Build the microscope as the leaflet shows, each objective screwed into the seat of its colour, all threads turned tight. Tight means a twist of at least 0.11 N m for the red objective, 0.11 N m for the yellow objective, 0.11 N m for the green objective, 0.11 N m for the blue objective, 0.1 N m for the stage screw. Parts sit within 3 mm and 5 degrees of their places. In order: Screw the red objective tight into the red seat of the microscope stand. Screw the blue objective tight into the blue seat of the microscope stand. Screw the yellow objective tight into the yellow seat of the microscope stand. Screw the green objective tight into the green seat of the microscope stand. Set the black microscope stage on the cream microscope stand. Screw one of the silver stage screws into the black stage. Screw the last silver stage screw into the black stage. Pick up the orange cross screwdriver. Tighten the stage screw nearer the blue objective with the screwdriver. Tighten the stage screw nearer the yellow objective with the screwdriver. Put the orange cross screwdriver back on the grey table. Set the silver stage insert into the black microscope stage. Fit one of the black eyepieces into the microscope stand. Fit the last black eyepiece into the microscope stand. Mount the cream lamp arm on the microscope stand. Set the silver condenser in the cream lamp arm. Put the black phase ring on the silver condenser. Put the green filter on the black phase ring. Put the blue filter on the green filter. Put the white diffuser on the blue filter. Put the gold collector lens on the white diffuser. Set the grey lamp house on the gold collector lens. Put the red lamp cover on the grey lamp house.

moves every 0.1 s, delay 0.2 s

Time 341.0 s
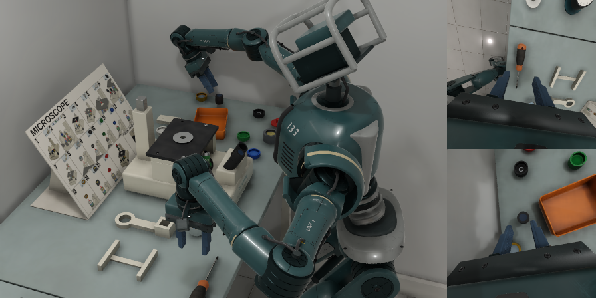C534 R490775738549587489477501403038e526717705 L482753510500600499408500540048e529713453

R504502498500505500515
R509503495500511499500
R513504493500515499500
R513505493500516499500
R510514495500512500500
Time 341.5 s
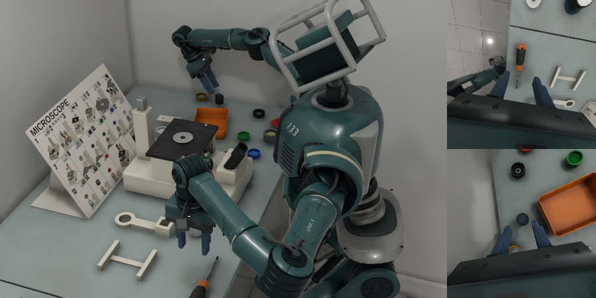C534 R491776737548586486469501405047e528717706 L482753510500600499408500540048e529713453

R506522497500507500500e503505503
R502521499
R501514500500501500500
R500507500
hold
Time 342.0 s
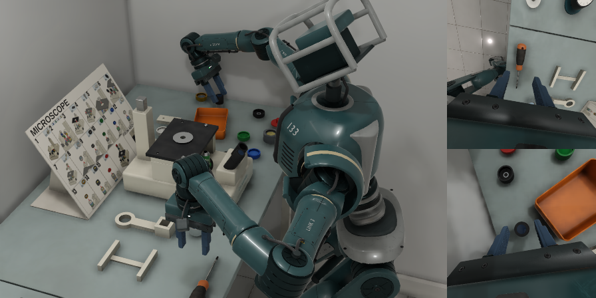C534 R496784735545586477453501412053e533719709 L482753510500600499408500540048e529713453

hold
R500500500
R500500500500500500460
R500500500500500500460
R500500500500500500460
R500500500500500500460
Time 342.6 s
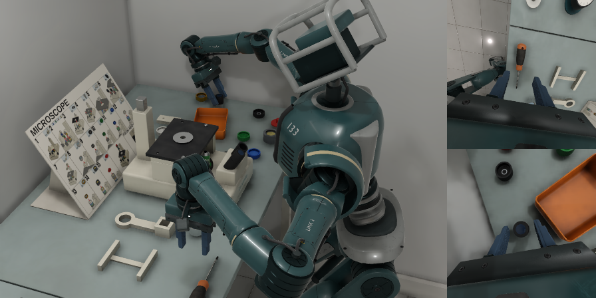C534 R496785735545586477453501412047e532720709 L482753510500600499408500540048e529713453

R500500500500500500467
hold
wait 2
R497488499
R493475496500499501500
R483465489501498502500
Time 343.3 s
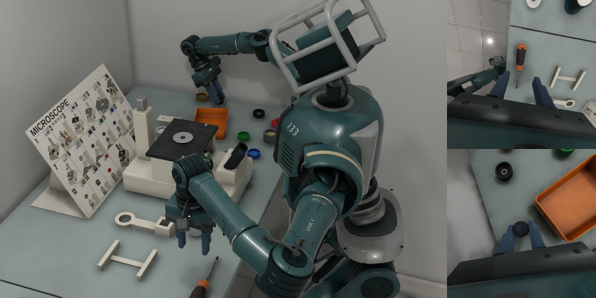C534 R496785735545586477453501412029e532720709 L482753510500600499408500540048e529713453

R476463482502497502500
R473462474503496502500
R476462468503496503500
R482464464503495504500
R488466461503495504500
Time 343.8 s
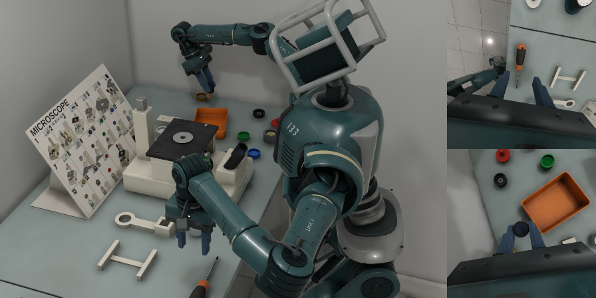C534 R486769728543588482456503410029e531712707 L482753510500600499408500540048e529713453

R494468457503495504500
R500471454504495504500e512485502
R505475453504494505500e513485502
R508478451503494505500e512490502
R512482451503494505500e509493502
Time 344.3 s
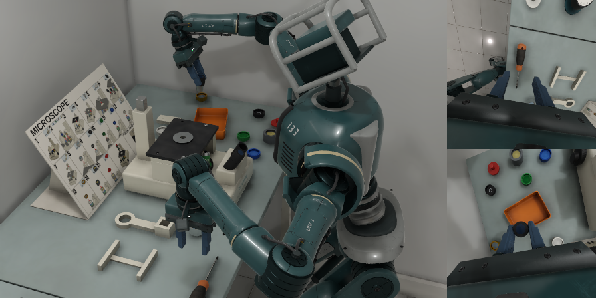C534 R481751706537592492465506407029e535704708 L482753510500600499408500540048e529713453

R514485451503494505500e507493501
R517488451503494505500e506493500
R519490450502494505500e503491498
R521493450502494505500
R522495450502495506500
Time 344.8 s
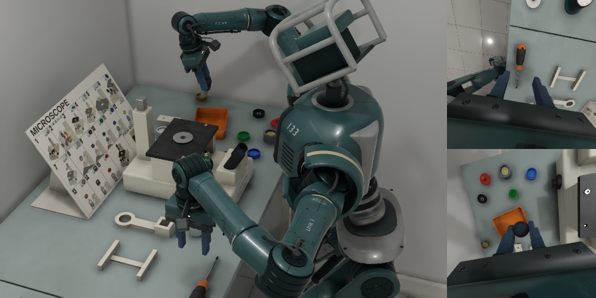C534 R487742680528596503475510404029e540699709 L482753510500600499408500540048e529713453

R523498449502494506500
R524500450502494505500
R525502451502495504500
R525503451501495504500e485479483
R526505450501495504500e482476478
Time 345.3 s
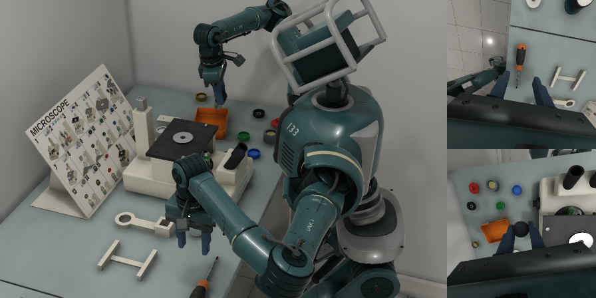C534 R499740654516598510485513402029e538693706 L482753510500600499408500540048e529713453

R526508452501496504500e480476474
R526510453501496504500
R525511455500497503500
R519511465499498501500
R513510477499499500500
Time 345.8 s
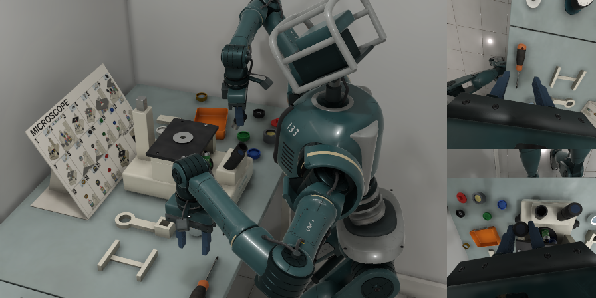C534 R513743629506599515492516402029e528681693 L482753510500600499408500540048e529713453

R506506488
hold
hold
hold
hold
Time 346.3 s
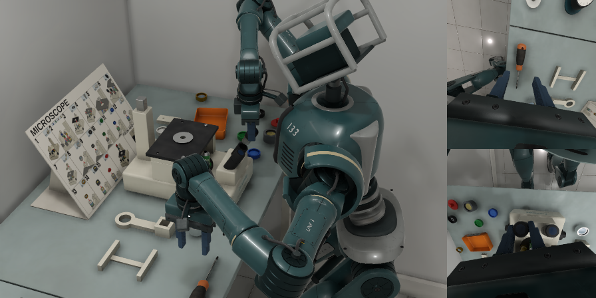C534 R519747619505599515493516401029e522676683 L482753510500600499408500540048e529713453

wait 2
R497505500
R494510500501499501500
R494511500
R495508500500500501500
R497504501
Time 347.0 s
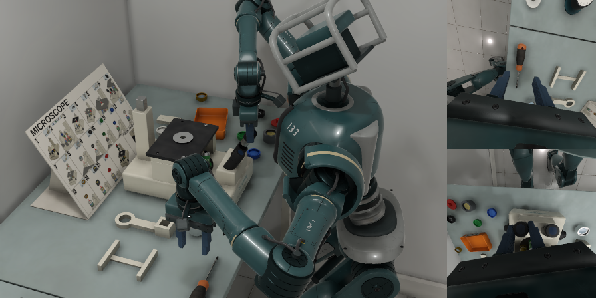C534 R518749619504599516494516401029e521677683 L482753510500600499408500540048e529713453

hold
hold
R501500500
R503497499
hold
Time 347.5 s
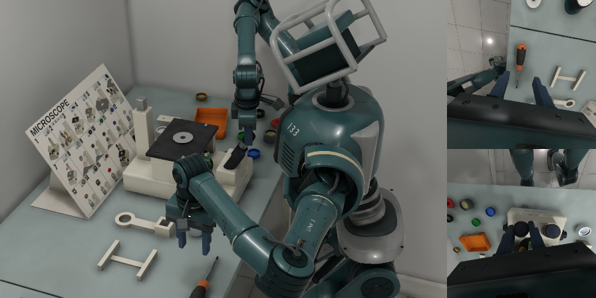C534 R517750619504599516494516401029e520678683 L482753510500600499408500540048e529713453

hold
R499503501
R497506502
hold
R498501500
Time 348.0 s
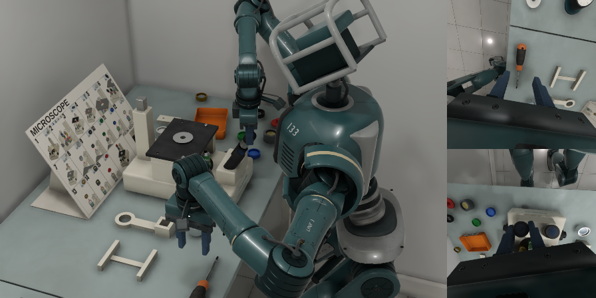C534 R518750619503599516494516401029e520677682 L482753510500600499408500540048e529713453

hold
hold
R498503500
R496507501
R495508501
R495508501
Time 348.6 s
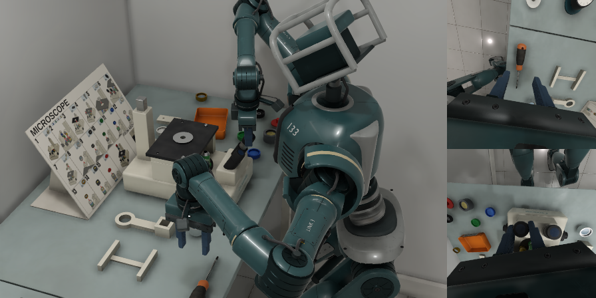C534 R517752619504599516493516401029e519678683 L482753510500600499408500540048e529713453

R496507501
R496506501
hold
R499501500
hold
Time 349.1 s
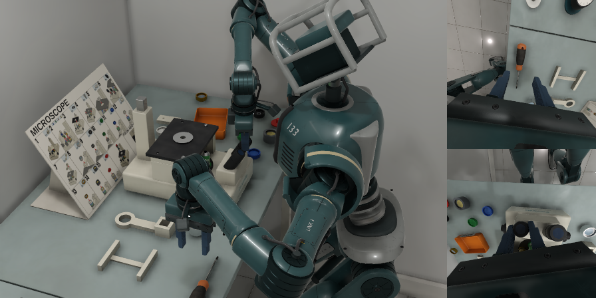C534 R515756620504599516494516401029e518680683 L482753510500600499408500540048e529713453

hold
R500500500
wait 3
R500500500500500500510
R500500500500500500509
hold
hold
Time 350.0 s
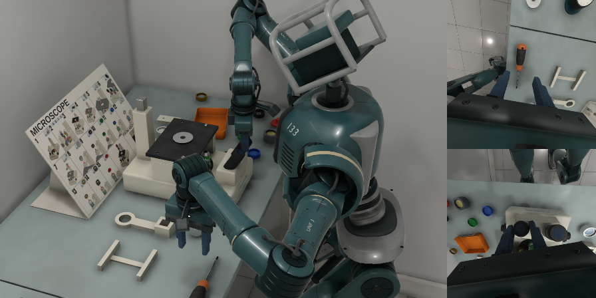C534 R515756620504599516493516401036e518680683 L482753510500600499408500540048e529713453

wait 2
R505490498
R510480495500499500500
R507475491500496500500
R497477488499491500500
R482480480499482499500
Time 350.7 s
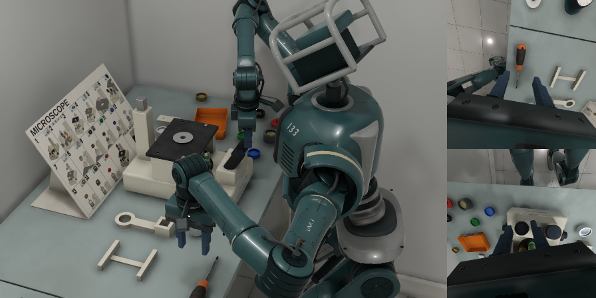C534 R517750618503599516495516401038e519678683 L482753510500600499408500540048e529713453

R470481473498472499500
R461485468498464500500
R457488468497460500500e477509476
R458493469497457499500e478512477
R459497470497456499500e478516479
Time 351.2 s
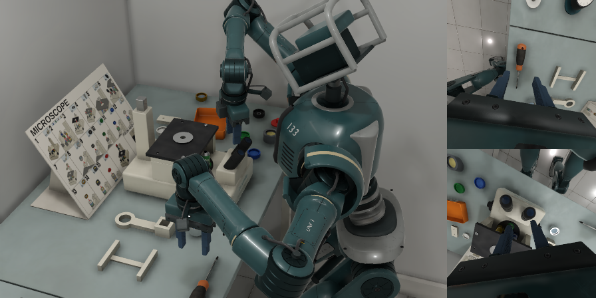C534 R504740606497599513539513409038e513678674 L482753510500600499408500540048e529713453

R461501471497456499500e479519480
R462504472497455499500e480521479
R463509473497455499500e481522479
R465513474498455498500
R466518475498455498500
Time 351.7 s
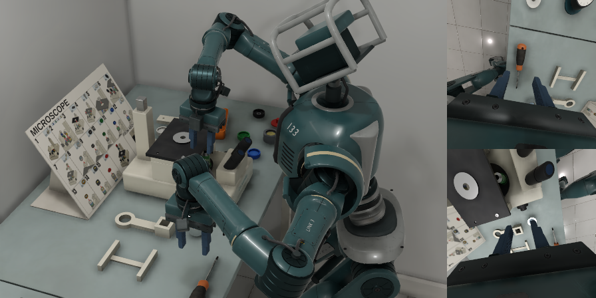C534 R483740590494600505593508465038e501686662 L482753510500600499408500540048e529713453

R468523476498455499500
R470529479499456499500
R473535481500456499500
R478542484500456499500
R482548487500458499500
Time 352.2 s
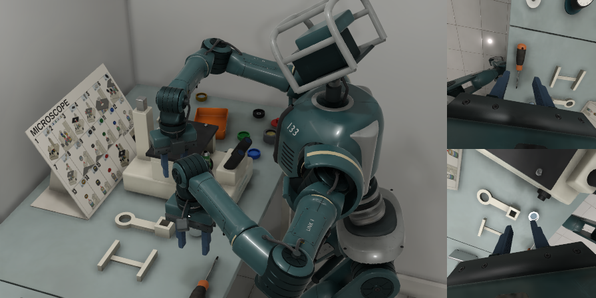C534 R466752578497600499590503544038e493700650 L482753510500600499408500540048e529713453

R487551491500462499500
R491550494500467499500
R496539497500477500500
R499525499500487501500
R500513500500493501500
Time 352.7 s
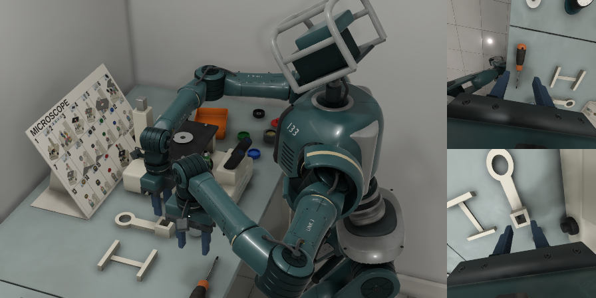C534 R458776572502600500541499591038e489716640 L482753510500600499408500540048e529713453

hold
R500500500500500500500
hold
hold
R500500500500500500528
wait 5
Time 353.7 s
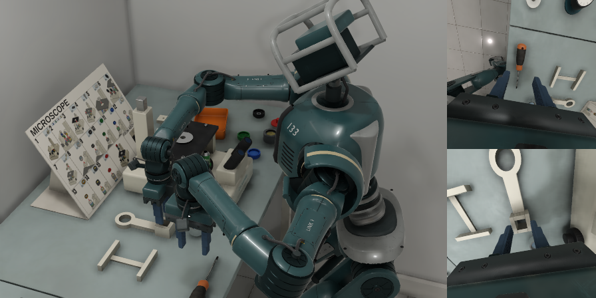C534 R458781572501600500533500594038e489720640 L482753510500600499408500540048e529713453

hold
hold
hold
hold
R500505499
R502513498
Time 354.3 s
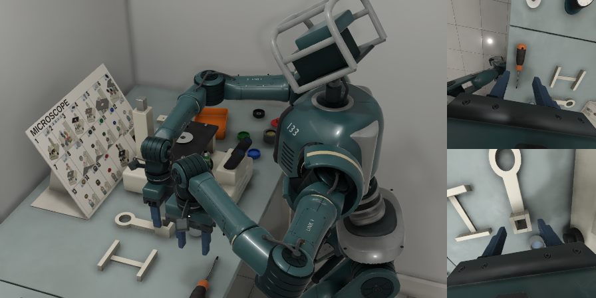C534 R458781572501600500533500594066e489720640 L482753510500600499408500540048e529713453

R502519498501500500500
R501521499
R500519500
R500514500
R500508500
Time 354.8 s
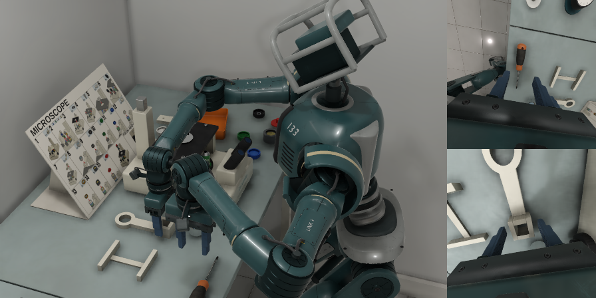C534 R459789571501600501533499594066e489723638 L482753510500600499408500540048e529713453

hold
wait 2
R500499500500500500460
R500500500500500500460
R500500500500500500460
R500500500500500500460
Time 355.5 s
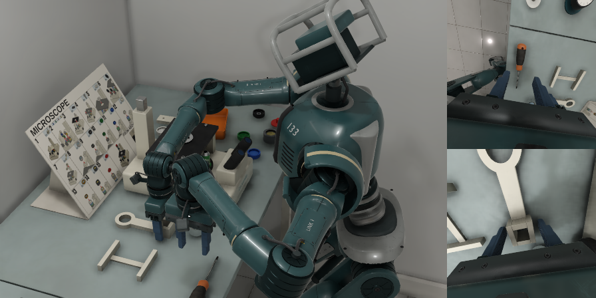C534 R459792571501600501533499594065e489725638 L482753510500600499408500540048e529713453

R500500500500500500460
R500500500500500500490
R500500500500500500490
R500500500500500500490
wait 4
R500486500
R500471501
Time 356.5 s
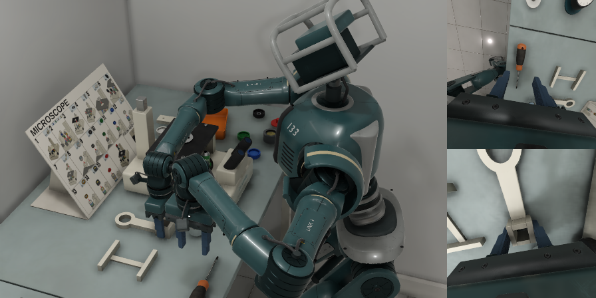C534 R459792571501600501533499594044e489725638 L482753510500600499408500540048e529713453

R500457502
R500450503
R499445505
R498445508500501500500e504469507
R497446511500511500500
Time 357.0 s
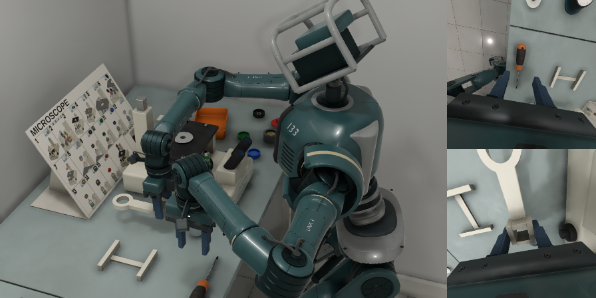C534 R459773572501600501534499594044e489717640 L482753510500600499408500540048e529713453

R496448513500522500500
R496450515500533500500
R496455518501540500500
R495459520501543500500
R494464520501543500500
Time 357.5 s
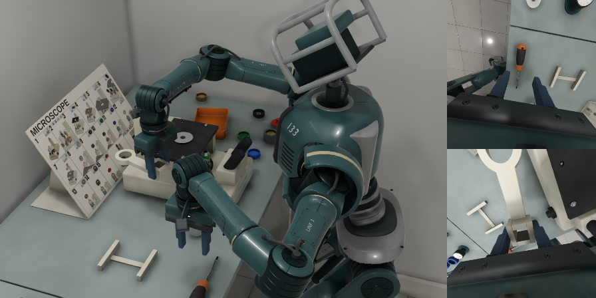C534 R457746579501600500566499575044e492702644 L482753510500600499408500540048e529713453

R494468522501544500500
R494472522501543500500
R493475524500543500500
R493477525500543500500
R493480527501543499500e509486511
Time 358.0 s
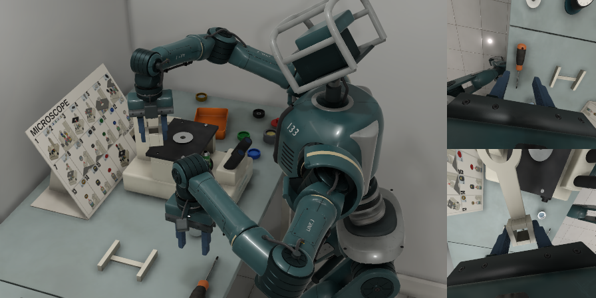C534 R454728590500600500600500505044e496692649 L482753510500600499408500540048e529713453

R492481529501543499500e510486511
R492484530501543500500
R492486531501543500500
R491489533501543499500
R490492536501544499500
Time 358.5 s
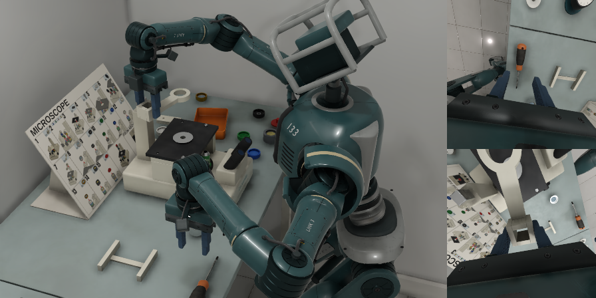C534 R450719605500600500573500432044e500685656 L482753510500600499408500540048e529713453

R490495539501544499500
R489498541501543500500
R489504543501541500500
R489509542501537499500
R491512533501528499500
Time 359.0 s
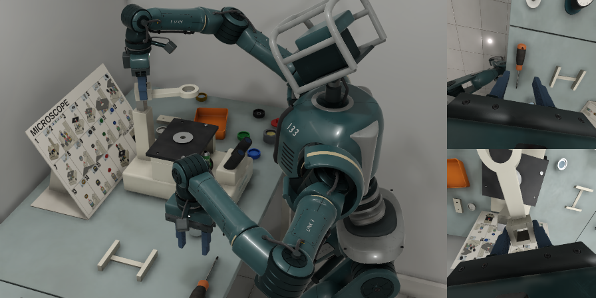C534 R444716626500600500503500400044e504683664 L482753510500600499408500540048e529713453

R494512519500516500500
R498508508500507500500
hold
hold
hold
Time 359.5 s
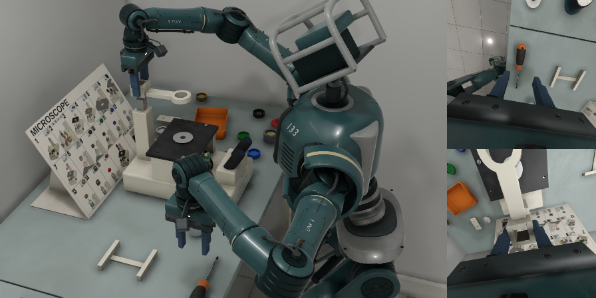C534 R441721638500600500467500406044e505686671 L482753510500600499408500540048e529713453

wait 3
R500500499500501500500
R500502499
R499504499
R499505500
R500505499
R500505500
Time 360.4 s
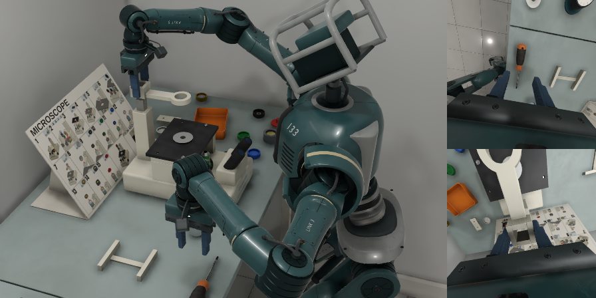C534 R441722638500600501466501406044e505686671 L482753510500600499408500540048e529713453

R500505500501501499500
R500505500
R500505499500500500500
R501505500e502499503
R500505501
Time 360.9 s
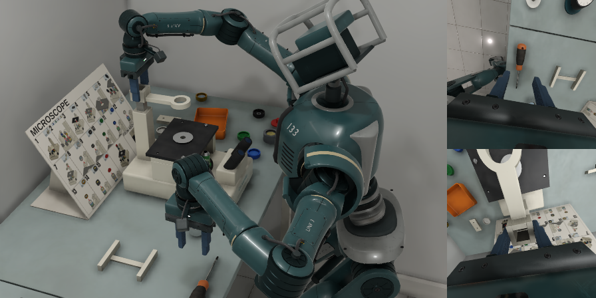C534 R441725637500600502466502406044e505687671 L482753510500600499408500540048e529713453

R500505500
R500505501
R500505501
R500505501
R500506501
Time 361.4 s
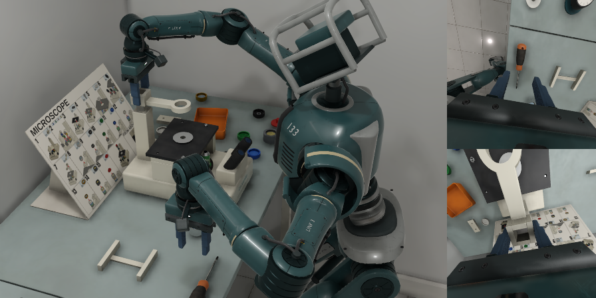C534 R441728637500600501466501406044e505687672 L482753510500600499408500540048e529713453

R500505501
R500505501
R500505501
R500505501
R500505501
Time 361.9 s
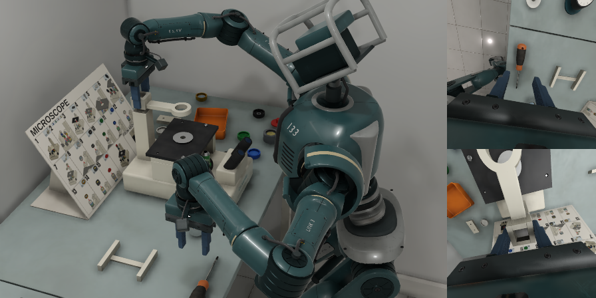C534 R441731637500600501466501406044e505689673 L482753510500600499408500540048e529713453

R500506501
R500505501
hold
hold
hold
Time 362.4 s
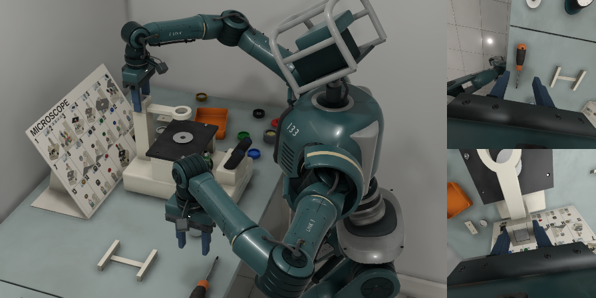C534 R441733637500600501466501406044e505690674 L482753510500600499408500540048e529713453

R499501501500501499513
hold
R500501499
hold
hold
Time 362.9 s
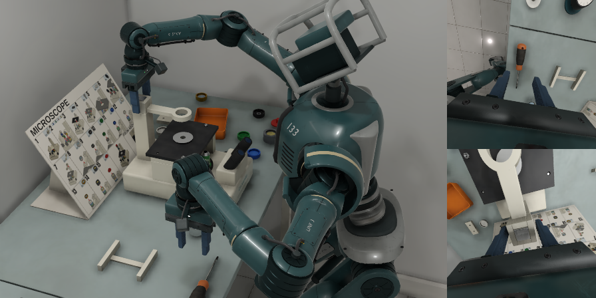C534 R440734638500600501465501406057e505690674 L482753510500600499408500540048e529713453

hold
R500487500500500500509
R501475499500499500500
R504472495500497501500
R509478489500494500500
R517486478500488500500
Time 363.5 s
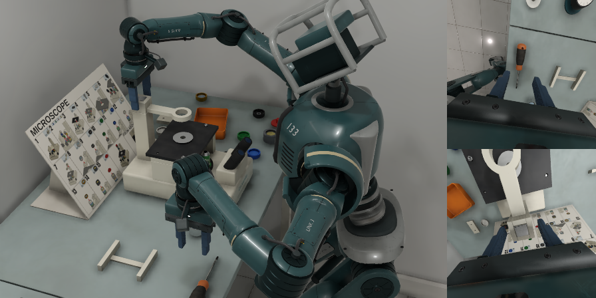C534 R441728637500600501466501406066e505688672 L482753510500600499408500540048e529713453

R525494467500481500500
R530503461500475500500
R531510458500471500500
R531518458500469500500
R530524461500470500500e495503495
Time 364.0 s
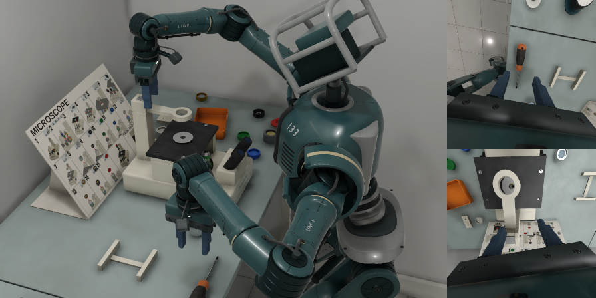C534 R451723624500600501492501400066e507684671 L482753510500600499408500540048e529713453

R526532467500472500500
R519535474500477499500
R511532484500485499500
R505524492499491500500
R502512498499496500500
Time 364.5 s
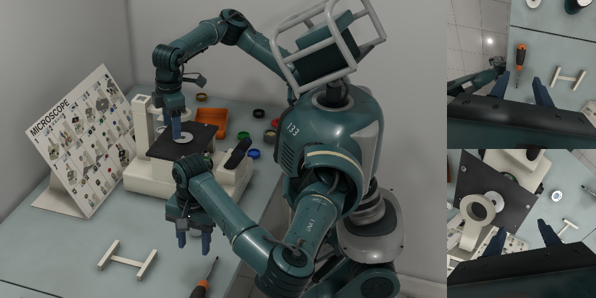C534 R465737605500600502543502410066e503687669 L482753510500600499408500540048e529713453

hold
hold
hold
B500504496
B500511488
B499518480
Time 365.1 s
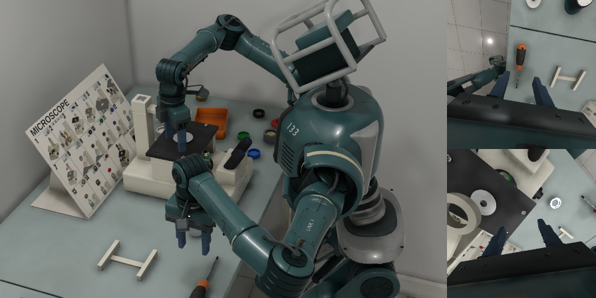C534 R467743603500600501551501414066e502690669 L482753510500600499408500540048e529713453

B499524473
R500500500 B500529468
B500533464
B500535463
B499533464
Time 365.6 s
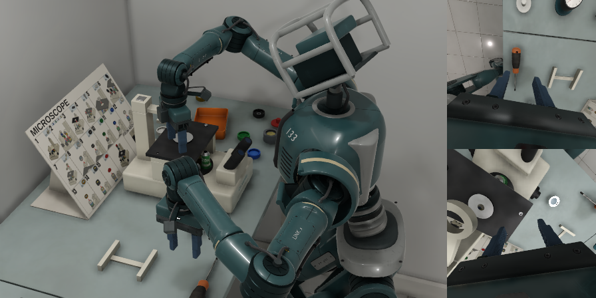C534 R468743602500600501544501410066e508690664 L476753508500600499412500547048e518713447

B500530467
B500526471
B500520477
B499514484
hold
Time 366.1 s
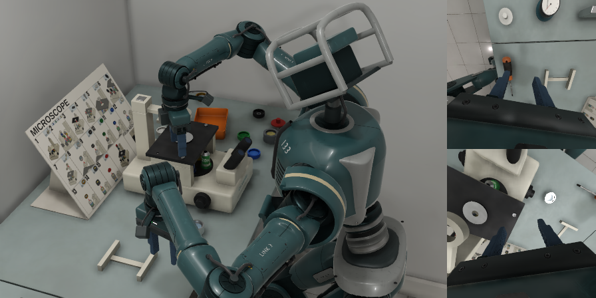C534 R469743598500600501532501405066e517690655 L465753504500600499418500557048e499713438

hold
hold
hold
hold
R503499492500499500500
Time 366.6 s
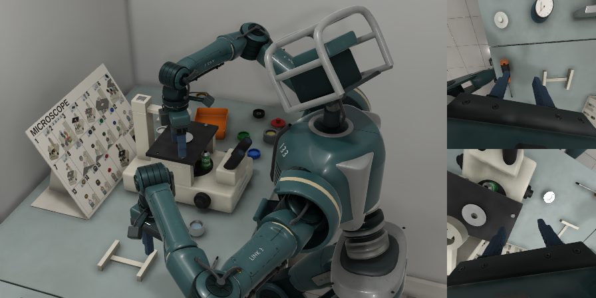C534 R469743598500600501529501404066e519690653 L463753504500600499420500560048e495713437

R507500484500498500500
R510511474500496500500
R512524469500494500500
R513535467500493500500
R513539468500492500500
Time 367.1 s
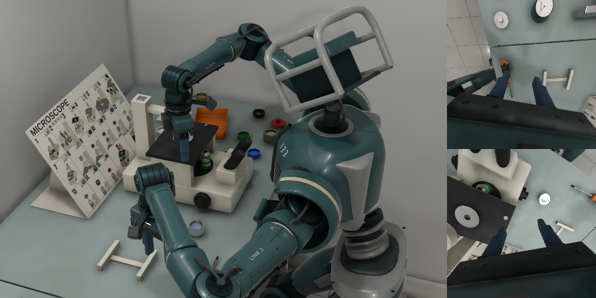C534 R472745591500600501532501405066e517690651 L463753503500600499420500560048e495713437

R512543471500491500500
R510545474500491500500
R508547478500492500500
R506545484500494500500
R504536491500496501500
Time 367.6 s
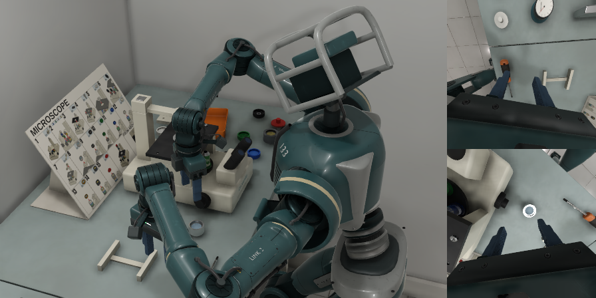C534 R478766575500600502546502411066e508698642 L463753503500600499420500560048e495713437

R502525495
R500512498499499500500
hold
hold
hold
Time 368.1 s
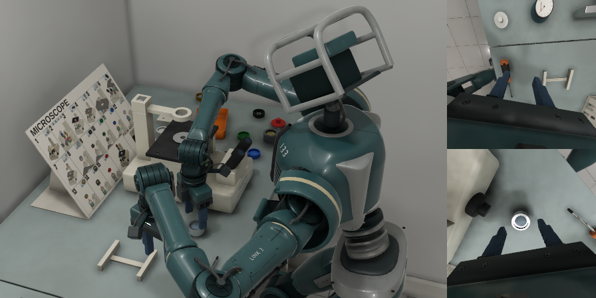C534 R480782570500600502552502415066e504707638 L463753503500600499420500560048e495713437

hold
R500511501
R500521502
R500522502500499500500
R500516501e498505497
